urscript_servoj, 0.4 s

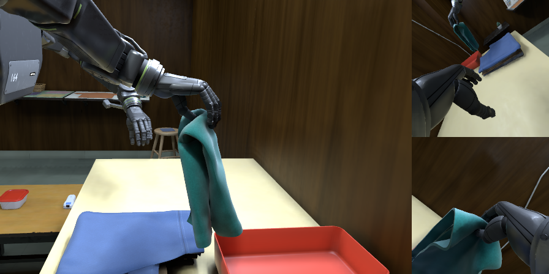R joints 112 62 -128 140 12 -69 102, 494 -200 331, 47 0 -88, 88 1 47, 4, tips 9 35 103, 17 51 106, 3 52 106, -11 46 103, -23 46 92. L joints 22 90 -56 116 134 -33 -85, 355 287 173, 7 -20 -98, -33 92 -21, 66, tips 12 0 104, 17 -79 105, 3 -79 105, -11 -79 103, -23 -79 90. Torso joints 820. Base. Camera 388 -825 454, 17 96 -23, 99 -16 4
servoj([1.9517, 1.0838, -2.2372, 2.4414, 0.2154, -1.2080, 1.7827]) # right
rq_move(241) # right
set_thumb([0.009, 0.035, 0.103]) # right
set_index([0.017, 0.051, 0.106]) # right
set_middle([0.003, 0.052, 0.106]) # right
set_ring([-0.011, 0.046, 0.103]) # right
set_little([-0.023, 0.046, 0.092]) # right
servoj([0.3762, 1.5661, -0.9838, 2.0237, 2.3371, -0.5756, -1.4814]) # left
rq_move(47) # left
set_thumb([0.012, 0.000, 0.104]) # left
set_index([0.017, -0.079, 0.105]) # left
set_middle([0.003, -0.079, 0.105]) # left
set_ring([-0.011, -0.079, 0.103]) # left
set_little([-0.023, -0.079, 0.090]) # left
set_torso([0.820])
set_base([0.000, 0.000, 0.0000])

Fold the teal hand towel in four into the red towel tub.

servoj([1.8833, 1.0425, -2.1541, 2.2572, 0.2449, -1.0838, 1.7369]) # right
rq_move(255) # right
set_thumb([0.018, 0.069, 0.080]) # right
set_index([0.017, 0.027, 0.094]) # right
set_middle([0.004, 0.039, 0.099]) # right
set_ring([-0.009, 0.040, 0.100]) # right
servoj([0.3758, 1.5641, -0.9842, 2.0216, 2.3366, -0.5760, -1.4822]) # left
set_thumb([0.012, 0.000, 0.105]) # left
set_middle([0.003, -0.078, 0.105]) # left
set_little([-0.023, -0.080, 0.090]) # left
